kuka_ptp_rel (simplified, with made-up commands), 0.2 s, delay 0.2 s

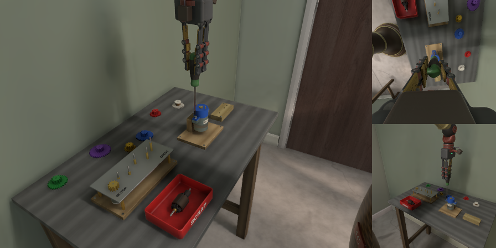R joints 26 25 24 72 1 59 -95, 638 -290 273, 0 1 -100, 93 -36 0, 32. Torso joints 260. Camera 440 419 550, 26 -80 -55, -96 -29 -3

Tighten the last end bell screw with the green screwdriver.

PTP_REL {A1 -0.11, A2 0.31, A3 0.23, A4 0.02, A5 -0.55, A6 -0.43, A7 0.31}
GRIP(0.3)
